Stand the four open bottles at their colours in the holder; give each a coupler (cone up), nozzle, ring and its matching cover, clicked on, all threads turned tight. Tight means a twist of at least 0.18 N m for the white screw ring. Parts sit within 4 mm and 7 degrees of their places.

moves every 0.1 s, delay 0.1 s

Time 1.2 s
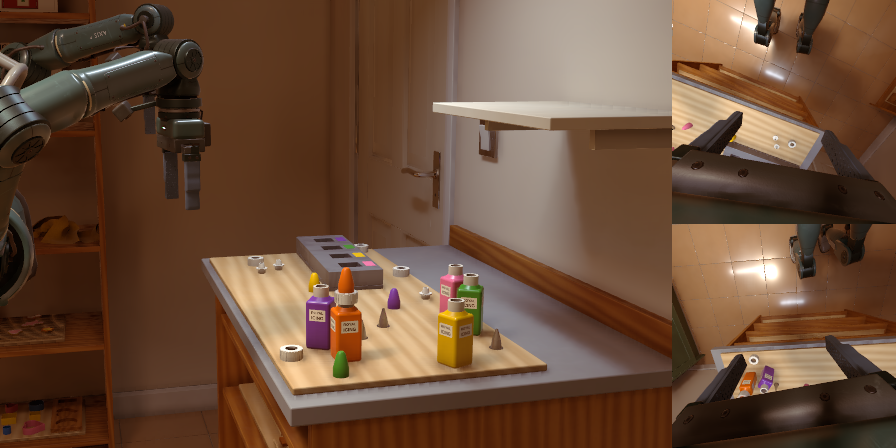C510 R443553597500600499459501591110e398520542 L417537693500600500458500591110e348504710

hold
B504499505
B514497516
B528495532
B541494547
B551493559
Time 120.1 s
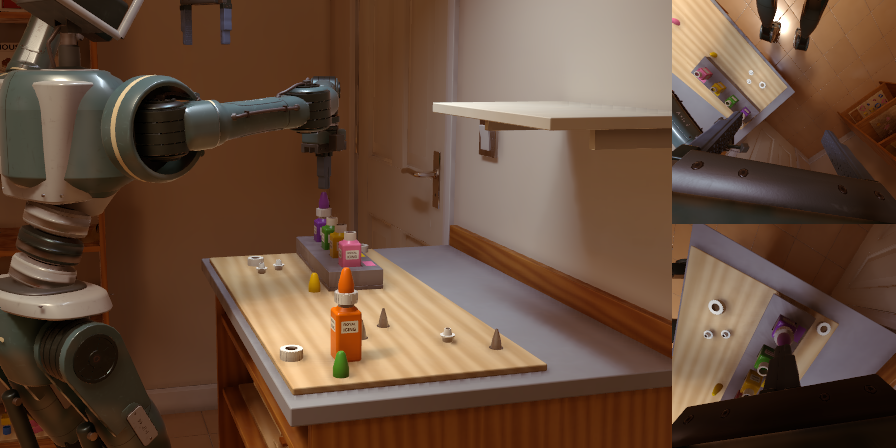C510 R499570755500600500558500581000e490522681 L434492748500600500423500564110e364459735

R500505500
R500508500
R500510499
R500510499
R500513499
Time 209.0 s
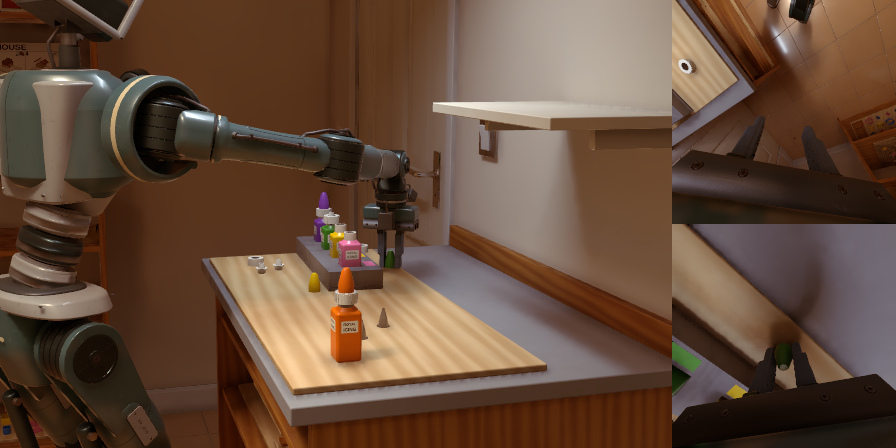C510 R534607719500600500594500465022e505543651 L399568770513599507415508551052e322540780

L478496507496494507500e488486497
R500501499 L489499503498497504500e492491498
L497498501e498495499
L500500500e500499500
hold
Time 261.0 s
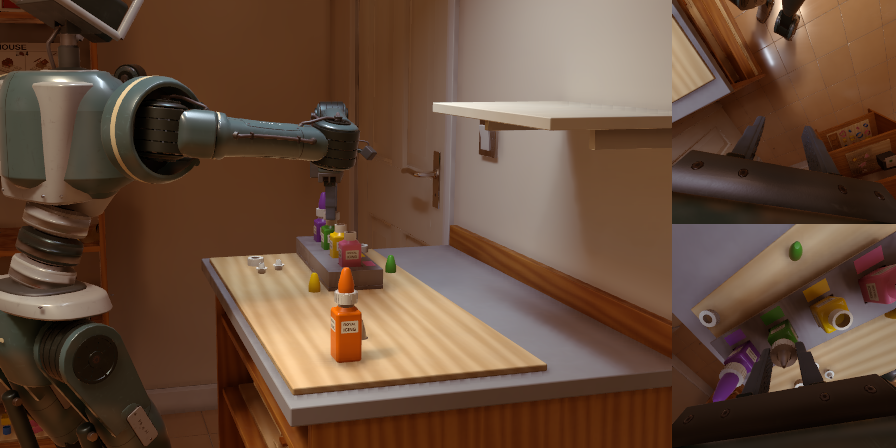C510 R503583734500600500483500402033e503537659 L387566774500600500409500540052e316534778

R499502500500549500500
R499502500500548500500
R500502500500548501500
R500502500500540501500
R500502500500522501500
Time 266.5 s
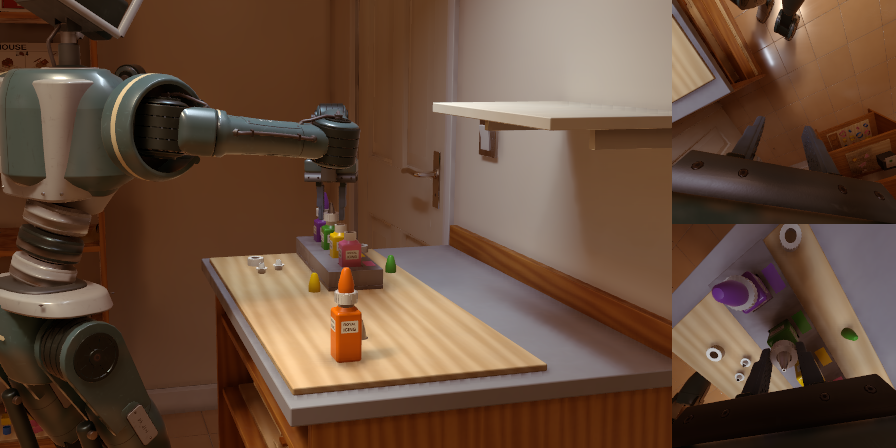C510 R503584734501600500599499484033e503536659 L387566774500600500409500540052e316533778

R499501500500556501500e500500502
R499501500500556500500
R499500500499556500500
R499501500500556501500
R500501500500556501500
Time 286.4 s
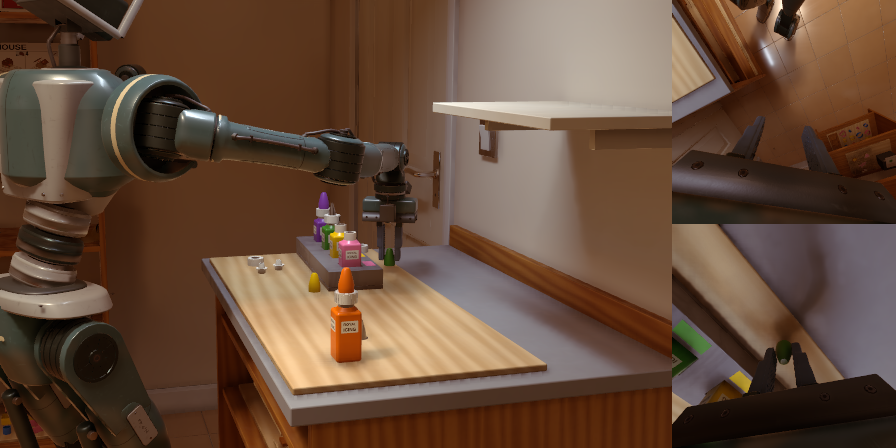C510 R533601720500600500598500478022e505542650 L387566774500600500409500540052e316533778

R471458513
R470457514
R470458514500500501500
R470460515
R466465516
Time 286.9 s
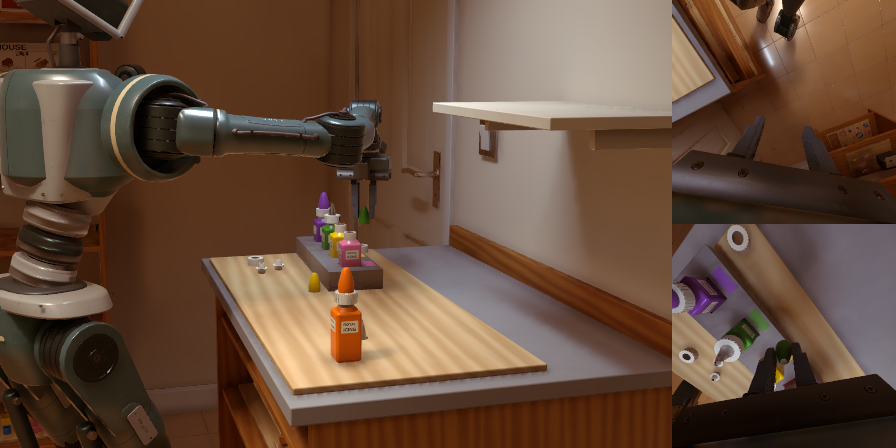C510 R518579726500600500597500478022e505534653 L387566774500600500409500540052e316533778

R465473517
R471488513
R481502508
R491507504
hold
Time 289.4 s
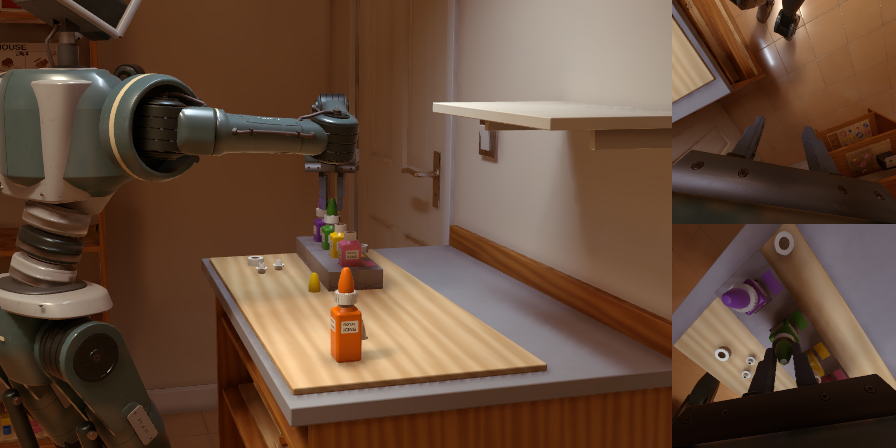C510 R503579734501600501597500478023e503534660 L387566774500600500409500540052e316533778

hold
R500507499
R500501499
R500496499
R500492499
R500491500
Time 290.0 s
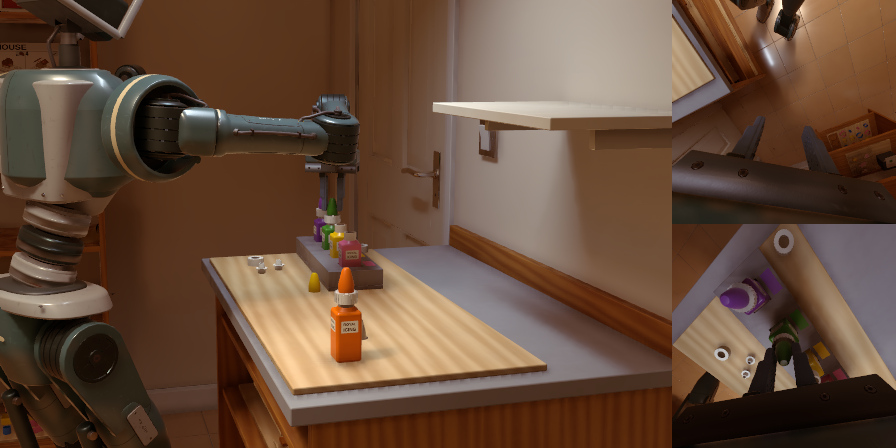C510 R503579734500600500598500478022e503534660 L387566774500600500409500540052e316533778

hold
hold
hold
hold
R499504500
R499508500500500500511
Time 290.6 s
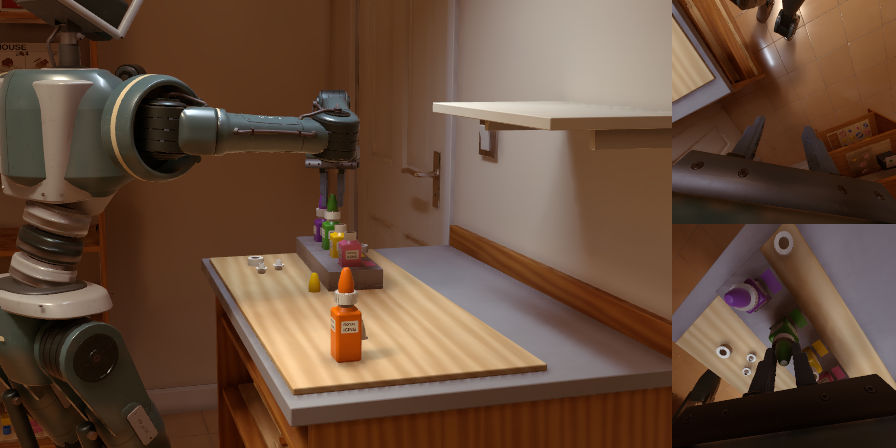C510 R503577734500600500598500478022e503533660 L387566774500600500409500540052e316533778

R500507500
hold
hold
hold
hold
R499487497500496500500 L494512501500501500493
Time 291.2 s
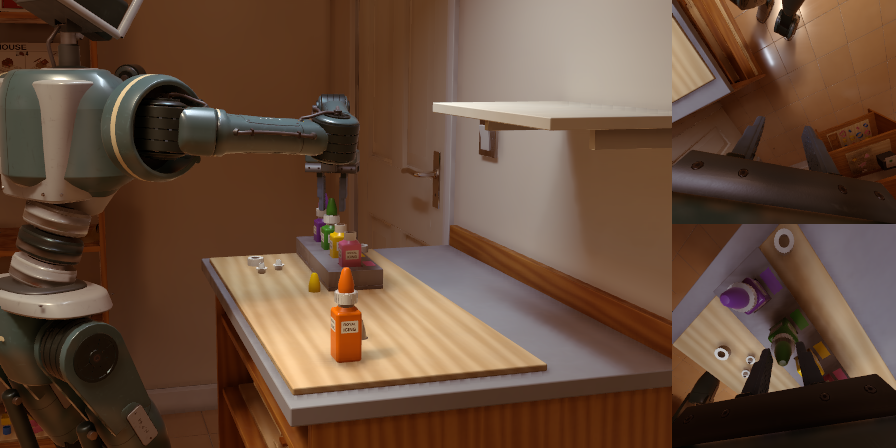C510 R503579734500600500598500478033e503534660 L387566774500600500409500540052e316533778

R498475493500490500500 L488525503500503500500
R496474486500480500500 L483538504500505500500
R495481480500471500500 L480545505500506500500
R495488477500467500500 L478549505500506500500
R494494477500467500500 L478548505500506500500
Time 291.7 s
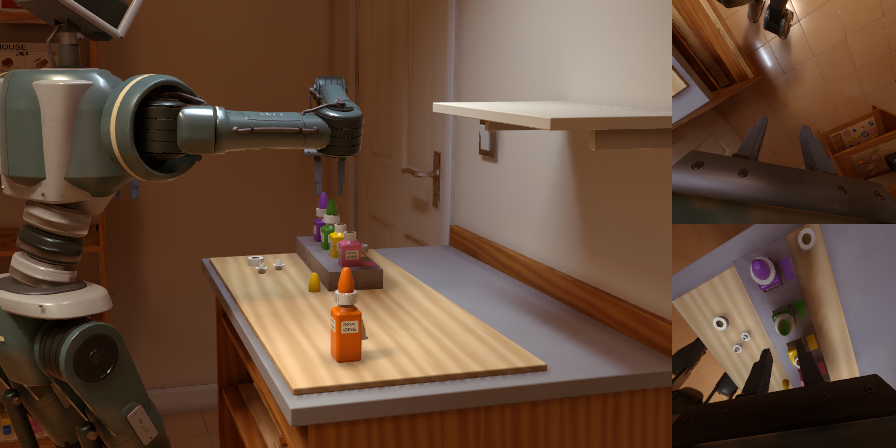C510 R501569727500600500599500512033e505530655 L379583776500600500412500547045e306536774

R494496477500468500500 L477549505501506500500
R494497477500468500500 L477549505501506500500
R494496477500467500500 L477549503500506500500
R494496477500467500500 L478548502500506500500
R494497478499467500500 L478549499500506500500
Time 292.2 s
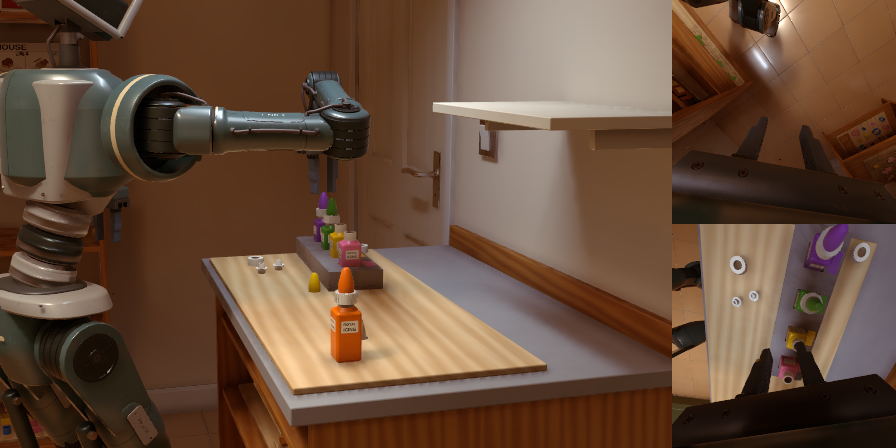C510 R498567715500600500575500566033e507530644 L367609778500600500418500557045e296537767

R494497478499467500500 L478549497500506500500
R494496478500467500500 L478548495501506500500
R494496477500467500500 L477548493501507500500
R494496476500467500500e500496479 L477548490500507500500
R494496477500467500500 L478547489500506500500
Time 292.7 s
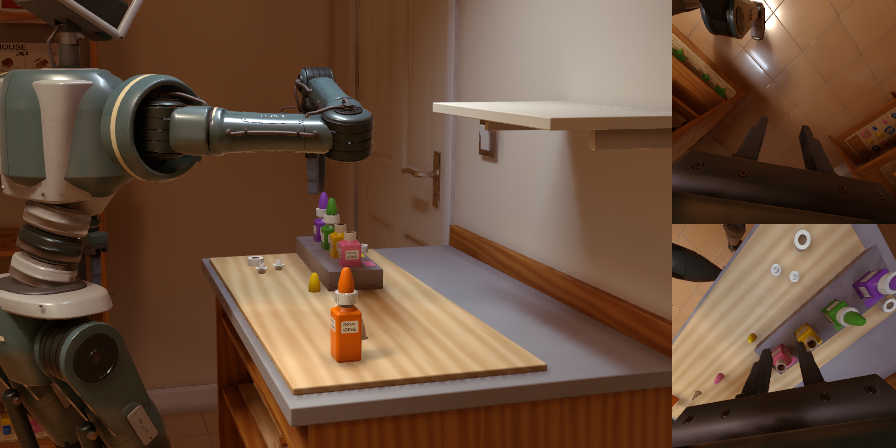C510 R494565703500600500524500597033e508530633 L355635775500600500425500566045e293539764

R494496477500467500500 L479547486500506500500
R494497478499467500500 L479546484500506500500
R495497477499467499500 L479547481500506500500e507517501
R495496478500469500500 L479545480501506500500
R495497482500474500500 L480544478501506500500
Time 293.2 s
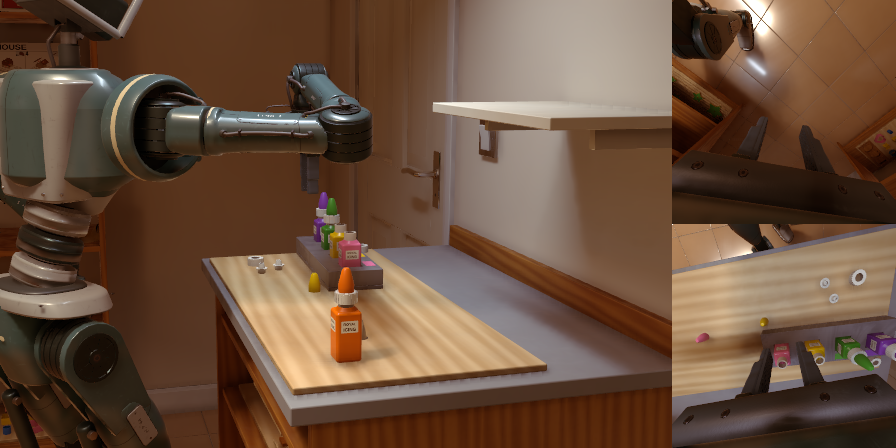C510 R491563691501600500464500593033e508529622 L343660766500600500433500574045e295547763

R497498488500481500500 L480543475500506500500
R498499494500490500500 L481542473500506500500
L481542472500506500500
L481541471500506500500
L480541471500506500500
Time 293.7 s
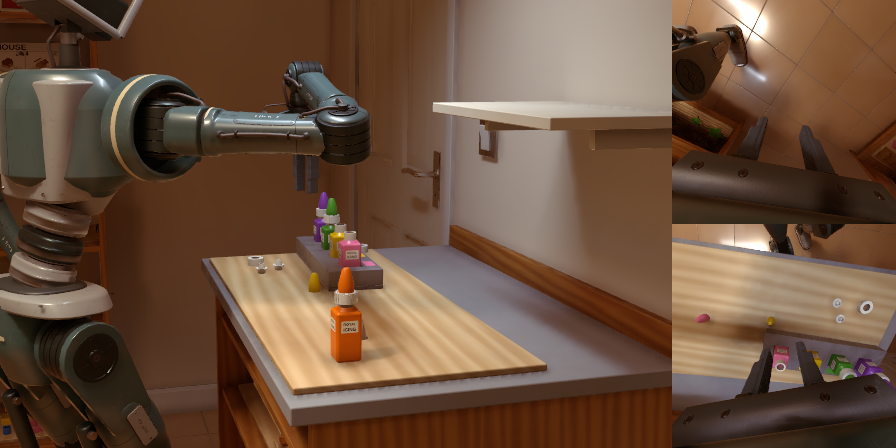C510 R490562686500600500443500582033e507529616 L332683753500600500442500582045e298560761

L480541471500506501500
L482541471500506500500e503533473
L483539472500506500500e495534459
L480538471500505501500e492533450
L482531476501504501500e496526457
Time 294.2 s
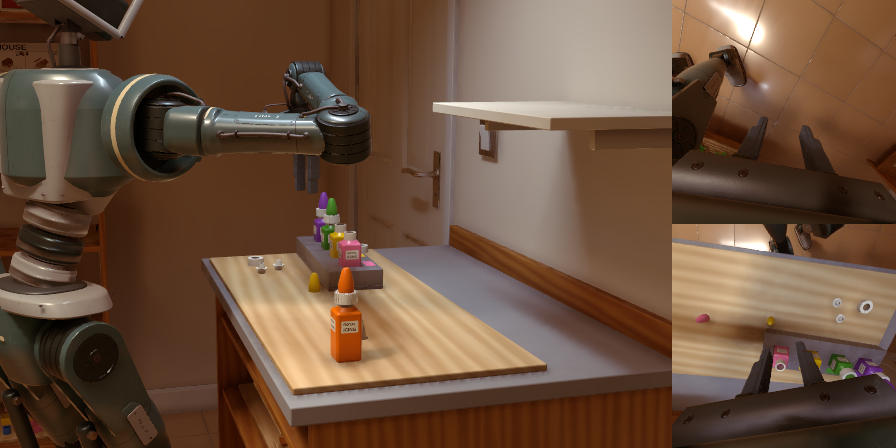C510 R490562686500600500443500582033e507529616 L323705737500600499452501588045e300577747

L487521484501503500500e500517470
L494511492e501509484
Le500503495
hold
hold
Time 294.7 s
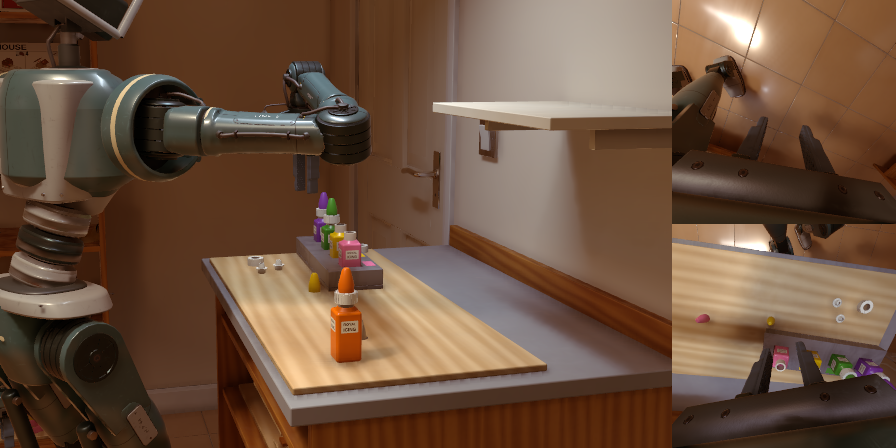C510 R490562686500600500443500582033e507529617 L318713731500600500455500589045e299585733

L500500500
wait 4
B500502498
B500504495
B501507492
B501509490
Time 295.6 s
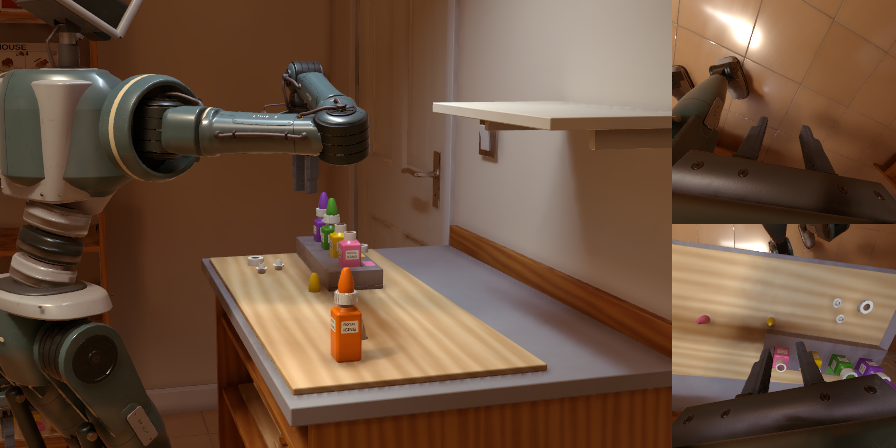C510 R489562686500600500444500583033e506529616 L318713732500600500456500590045e299585734

B501512488
B501514486
B502516483
B502517481
B503520478
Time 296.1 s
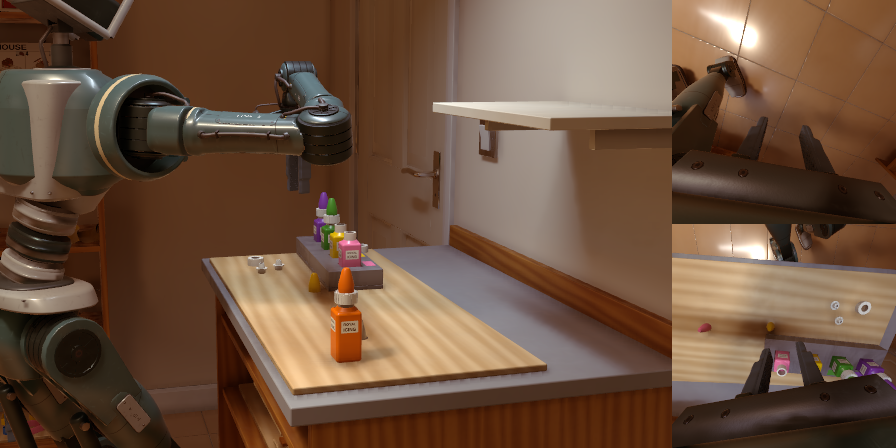C510 R486562685500600500449500586033e499529615 L317713741500600500461500592045e298585743

B503522477
B503524474
B503525472
B503527470
B503529469
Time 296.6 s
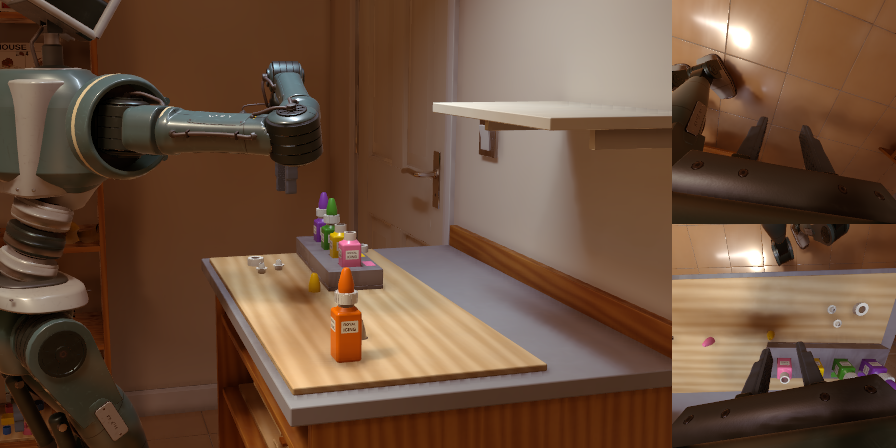C510 R480562684500600500457500590033e487529613 L317713756500600500469500595045e298585759

B504531467
B504532466
B504534464
B504535462
B505536460
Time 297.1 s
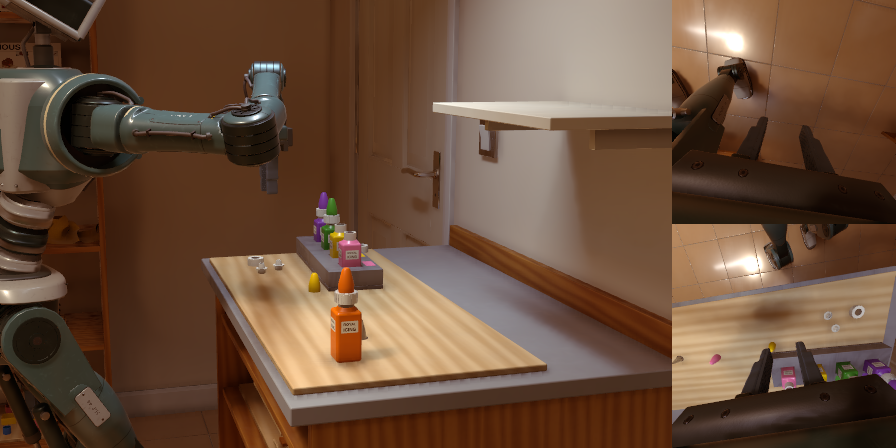C510 R471562684500600500469500595033e469529613 L318713776500600500482500598045e300585781

B505537460
B505538459
B505539458
B506539457
B506541456
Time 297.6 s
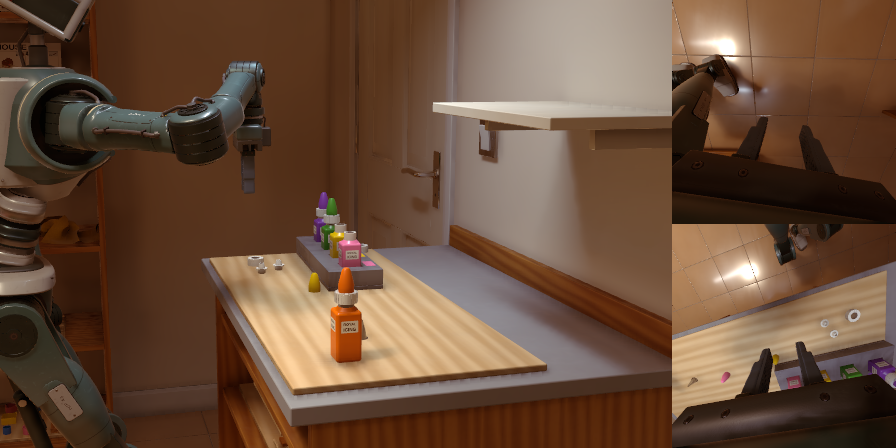C510 R460562686500600500484500599033e448529615 L324713799500600500497500600045e306585807

B506541456
B505541456
B505540456
B505540456
B506541456
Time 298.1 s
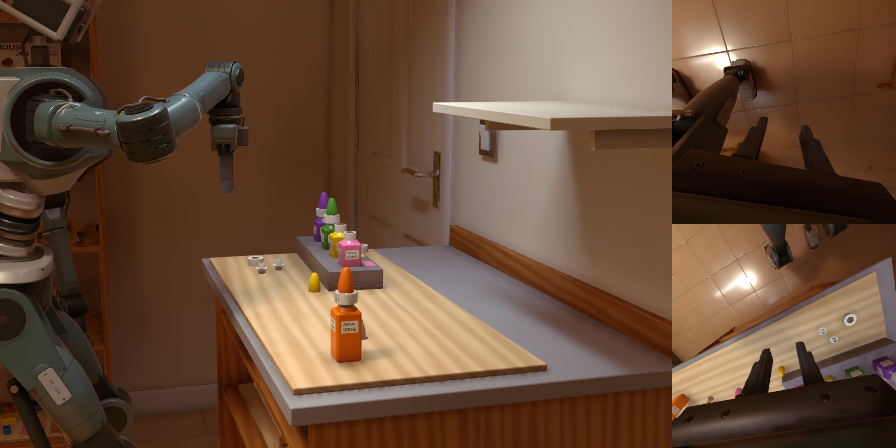C510 R450562689500600500500500600033e426529621 L334713823500600500513500599045e318585834

B506542455
B506540456
B505540457
B505539458
B505539458
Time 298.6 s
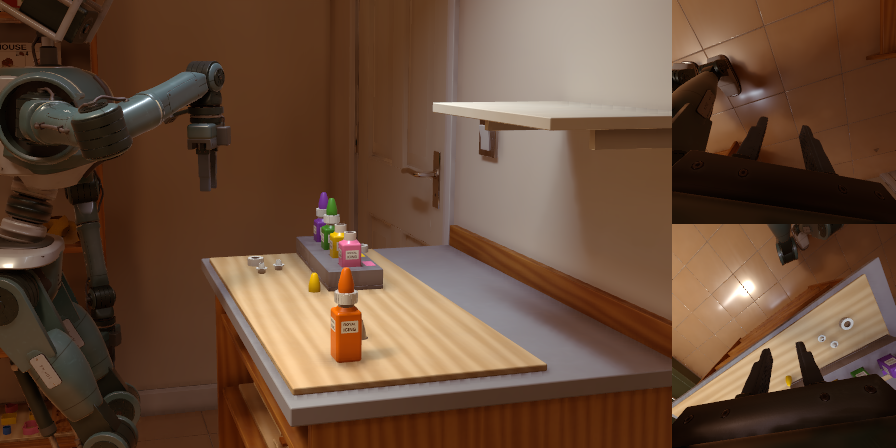C510 R440562694500600500516500599033e405529631 L347713845500600500529500596045e333585858

B505538459
B505537460
B505535462
B504534463
B504533464
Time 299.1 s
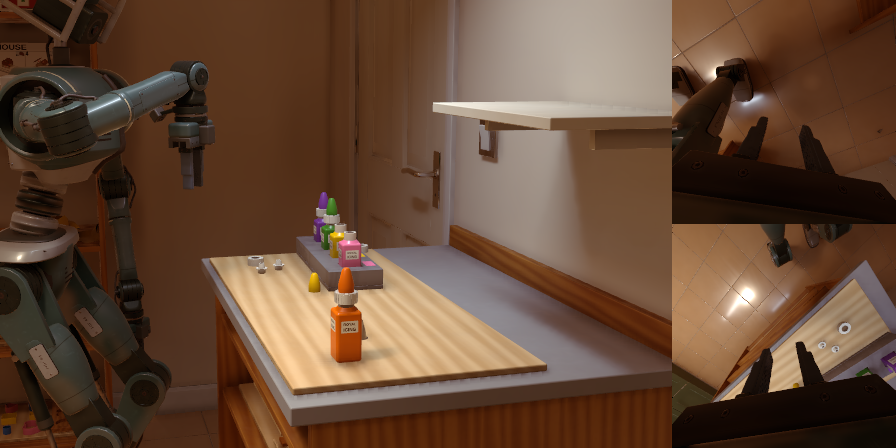C510 R431562700500600500531500595033e388529643 L362713863500600500543500590045e351585878

B504532465
B504531467
B503528470
B503527471
B503525473
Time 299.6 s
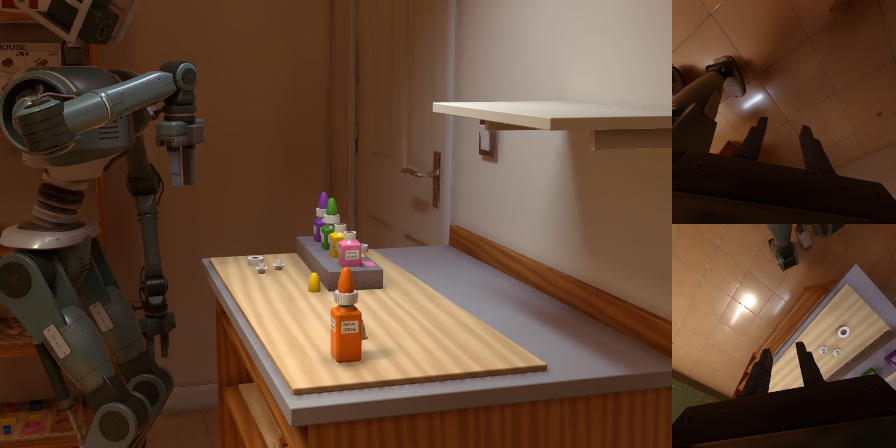C510 R425562706500600500542500591033e375529655 L377713876500600500554500584045e367585893

B503523475
B503521477
B502519479
B502518481
B502515484
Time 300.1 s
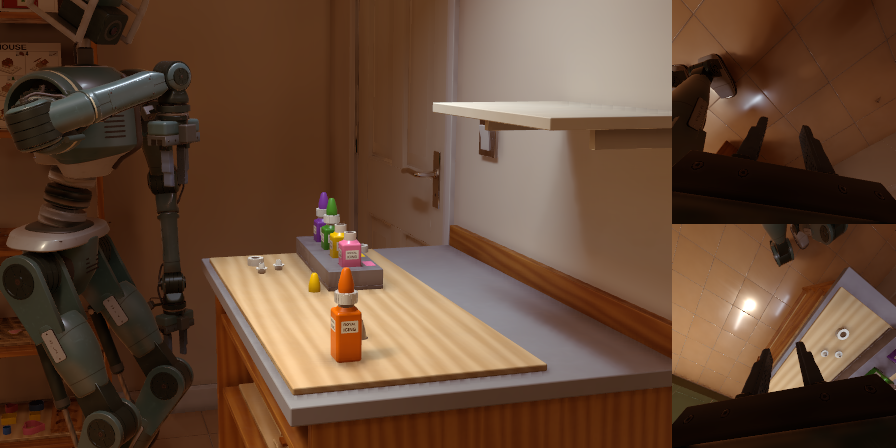C510 R421562710500600500550500587033e366529664 L388713884500600500561500579045e381585902

B501513486
B501510488
B501508491
B501506494
B500504496
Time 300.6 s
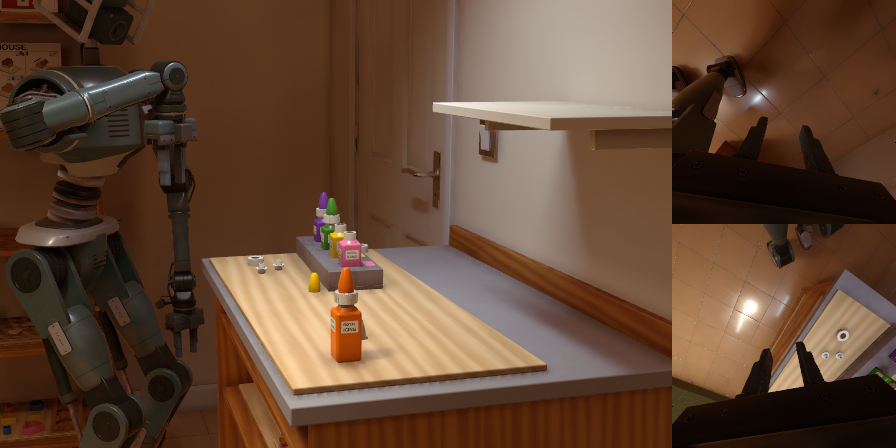C510 R419562712500600500554500584033e362529669 L394713888500600500565500576045e388585906

hold
B500502500
B501504500
B501507500
B501510500
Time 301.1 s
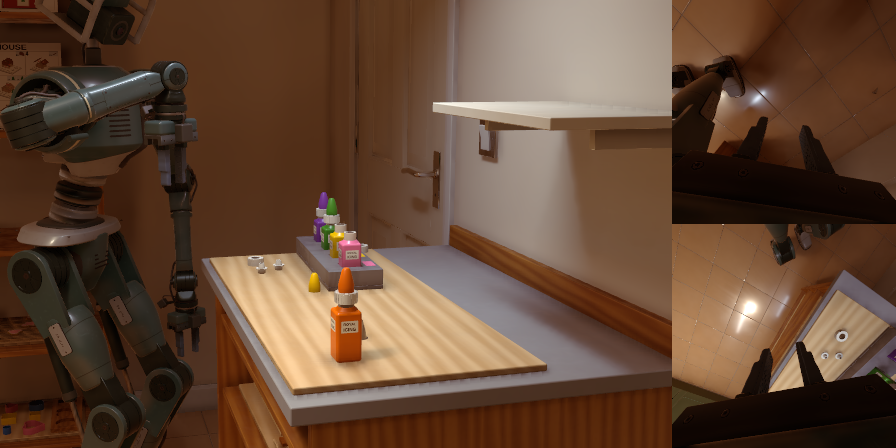C510 R420562714500600500554500584033e362529671 L395713889500600500565500576045e390585908

B501513500
B502515499
B502518499
B502521500
B502523500
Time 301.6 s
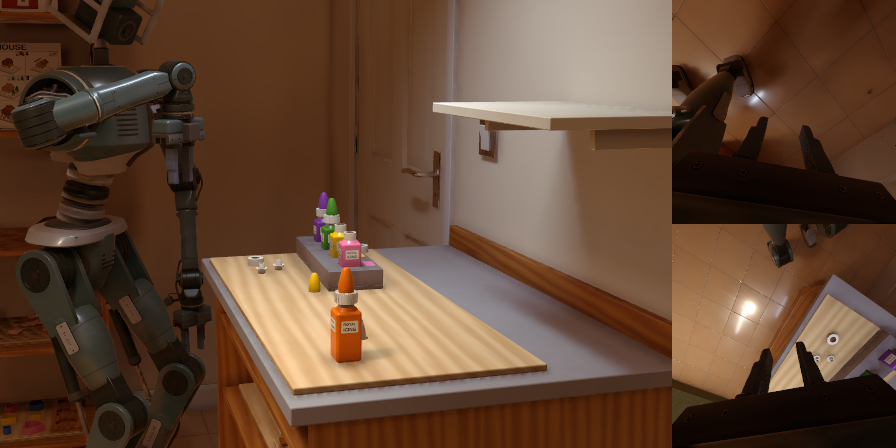C510 R423562721500600500554500584033e364529677 L399713897500600500565500576045e393585914

B503525500
B503527499
B503530499
B503532500
B504533500
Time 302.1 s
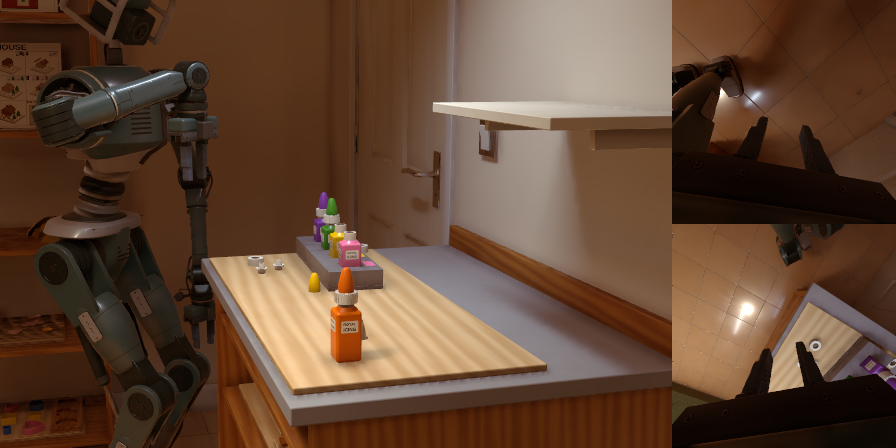C510 R428562734500600500555500584033e370529690 L404713910500600500565500576045e398585927

B504535500
B504536499
B504537499
B504538499
B504539500
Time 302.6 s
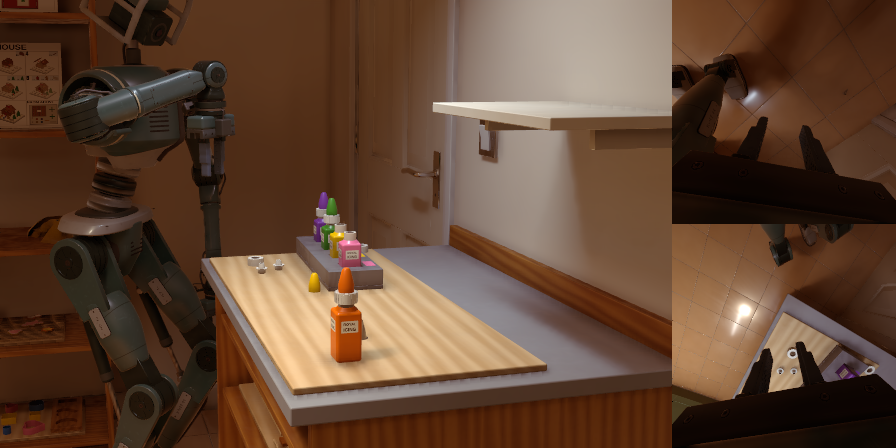C510 R436562751500600500555500584033e377529707 L413713927501600500565500576045e406585944

B504540500
B504541500
B504541499
B504540499
B504540499
